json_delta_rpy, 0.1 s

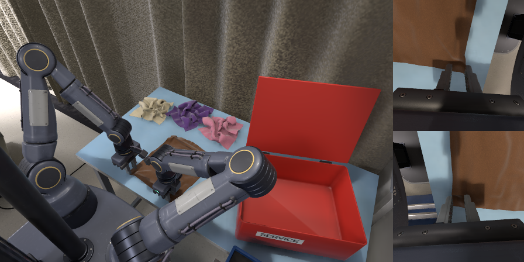R 295 -104 25, 0 0 -100, 100 1 0, 21. L 305 101 25, 0 0 -100, -100 -1 0, 24. Base. Camera -55 -451 868, 58 38 -72, 55 -84 0

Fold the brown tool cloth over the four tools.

{"right": {"position": {"x": -0.3, "y": -0.8, "z": -2.6}}, "left": {"position": {"x": 0.6, "y": 0.5, "z": -2.5}}}
